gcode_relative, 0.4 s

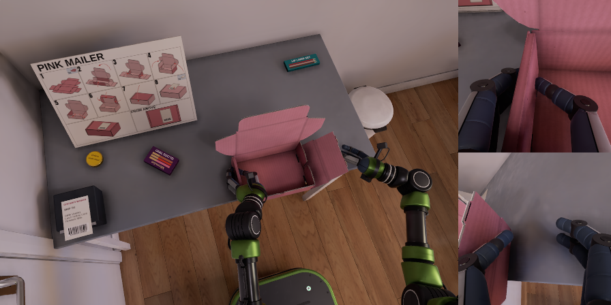R 589 -244 813, 78 40 -48, 2 -79 -61, 58, tips 0 -38 145, 12 36 147, -12 37 147. L 614 105 789, 82 10 -57, 2 -99 -14, 3, tips 0 7 141, 12 -14 147, -12 -12 146. Base. Camera 348 259 1770, 32 -14 -94, -28 -96 5

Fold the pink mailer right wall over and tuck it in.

T1 G91 G1 X5.5 Y6.0 Z9.3 A2.2 B1.8 C0.0 S60.0
T1 M100 (index) 0.0 1.6 0.0
T2 G91 G1 X0.5 Y0.2 Z-0.3 A0.0 B0.0 C0.0 S0.3
